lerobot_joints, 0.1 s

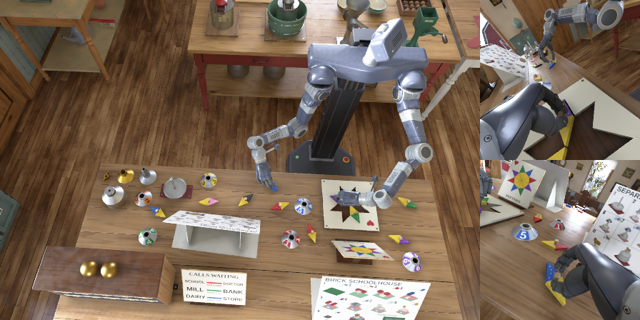R joints 59 18 -6 87 51 -90 -47, 430 -406 36, 14 34 -93, 98 9 19, 22, tips 15 28 125, 23 65 125, 7 65 125, -10 41 66, -22 39 60. L joints 11 64 -78 47 111 -72 -71, 500 -44 47, -22 -13 -97, 13 98 -16, 6, tips 16 -34 124, 24 -53 125, 6 -58 125, -10 -43 56, -22 -42 51. Torso joints 579. Base. Camera 1218 -501 1664, -49 -4 -87, -7 100 -1
{"right_j1.pos": 58.9, "right_j2.pos": 17.8, "right_j3.pos": -6.0, "right_j4.pos": 87.3, "right_j5.pos": 51.2, "right_j6.pos": -89.9, "right_j7.pos": -46.6, "right_grip.pos": 23, "right_thumb_x.pos": 15.5, "right_thumb_y.pos": 28.0, "right_thumb_z.pos": 124.5, "right_index_x.pos": 23.5, "right_index_y.pos": 65.1, "right_index_z.pos": 125.3, "right_middle_x.pos": 6.6, "right_middle_y.pos": 64.6, "right_middle_z.pos": 125.2, "right_ring_x.pos": -9.8, "right_ring_y.pos": 40.5, "right_ring_z.pos": 66.1, "right_little_x.pos": -21.7, "right_little_y.pos": 38.7, "right_little_z.pos": 59.7, "left_j1.pos": 10.9, "left_j2.pos": 64.3, "left_j3.pos": -77.8, "left_j4.pos": 47.1, "left_j5.pos": 111.0, "left_j6.pos": -72.5, "left_j7.pos": -70.7, "left_grip.pos": 6, "left_thumb_x.pos": 15.7, "left_thumb_y.pos": -34.5, "left_thumb_z.pos": 123.9, "left_index_x.pos": 23.6, "left_index_y.pos": -53.3, "left_index_z.pos": 125.3, "left_middle_x.pos": 6.0, "left_middle_y.pos": -57.5, "left_middle_z.pos": 124.6, "left_ring_x.pos": -10.5, "left_ring_y.pos": -42.6, "left_ring_z.pos": 56.2, "left_little_x.pos": -21.8, "left_little_y.pos": -42.1, "left_little_z.pos": 51.3, "t1.pos": 579.0, "forward.pos": 0.0, "left.pos": 0.0, "turn_left.pos": 0.0}

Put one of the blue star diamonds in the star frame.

{"right_j1.pos": 58.9, "right_j2.pos": 17.5, "right_j3.pos": -5.9, "right_j4.pos": 86.7, "right_j5.pos": 51.1, "right_j6.pos": -89.4, "right_j7.pos": -47.4, "right_grip.pos": 13, "right_thumb_x.pos": 15.4, "right_thumb_y.pos": 31.8, "right_thumb_z.pos": 124.5, "right_index_x.pos": 23.5, "right_index_y.pos": 60.0, "right_index_z.pos": 125.3, "right_middle_x.pos": 6.6, "right_middle_y.pos": 59.5, "right_middle_z.pos": 125.2, "right_ring_x.pos": -9.9, "right_ring_y.pos": 40.5, "right_ring_z.pos": 65.9, "right_little_x.pos": -21.1, "right_little_y.pos": 39.1, "right_little_z.pos": 59.5, "left_j1.pos": 10.3, "left_j2.pos": 63.8, "left_j3.pos": -77.6, "left_j4.pos": 46.3, "left_j5.pos": 110.8, "left_j6.pos": -72.0, "left_j7.pos": -71.2, "left_grip.pos": 0, "left_thumb_x.pos": 15.1, "left_thumb_y.pos": -41.9, "left_thumb_z.pos": 121.7, "left_index_x.pos": 22.9, "left_index_y.pos": -51.0, "left_index_z.pos": 124.5, "left_middle_x.pos": 5.9, "left_middle_y.pos": -52.3, "left_middle_z.pos": 122.4, "left_ring_x.pos": -10.1, "left_ring_y.pos": -42.2, "left_ring_z.pos": 56.1, "left_little_x.pos": -21.5, "left_little_y.pos": -41.9, "left_little_z.pos": 50.9, "t1.pos": 579.1, "forward.pos": 0.0, "left.pos": 0.2, "turn_left.pos": 0.0}
